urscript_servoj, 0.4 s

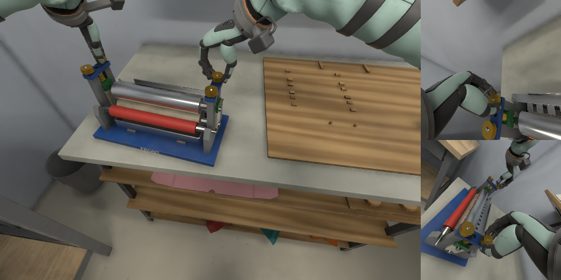R joints 107 51 -61 93 113 -79 31, 584 -12 175, 6 -1 -100, 52 85 2, 18, tips 11 23 104, 18 54 105, 3 54 105. L joints 109 66 -71 88 102 -109 109, 661 253 175, 1 0 -100, -88 -48 0, 17, tips 12 -25 104, 17 -56 106, 3 -55 105. Torso joints 126. Base. Head 0 34. Camera 234 1 402, 62 0 -78, 0 -100 0
servoj([1.8714, 0.8871, -1.0606, 1.6186, 1.9777, -1.3825, 0.5418]) # right
rq_move(198) # right
set_thumb([0.011, 0.023, 0.104]) # right
set_index([0.018, 0.054, 0.105]) # right
set_middle([0.003, 0.054, 0.105]) # right
servoj([1.9104, 1.1561, -1.2325, 1.5440, 1.7859, -1.9033, 1.8992]) # left
rq_move(200) # left
set_thumb([0.012, -0.025, 0.104]) # left
set_index([0.017, -0.056, 0.106]) # left
set_middle([0.003, -0.055, 0.105]) # left
set_torso([0.126])
set_base([0.000, 0.000, 0.0000])
set_head([0.0002, 0.6008])

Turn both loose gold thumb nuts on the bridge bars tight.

servoj([2.1462, 0.8331, -1.3798, 1.7101, 1.7955, -1.6177, 1.6676]) # right
rq_move(245) # right
set_thumb([0.015, 0.035, 0.101]) # right
set_index([0.017, 0.046, 0.103]) # right
set_middle([0.003, 0.050, 0.104]) # right
servoj([1.6830, 1.2422, -0.9387, 1.4986, 1.8942, -1.5090, 0.7921]) # left
rq_move(246) # left
set_thumb([0.014, -0.038, 0.100]) # left
set_index([0.017, -0.045, 0.103]) # left
set_middle([0.003, -0.050, 0.103]) # left
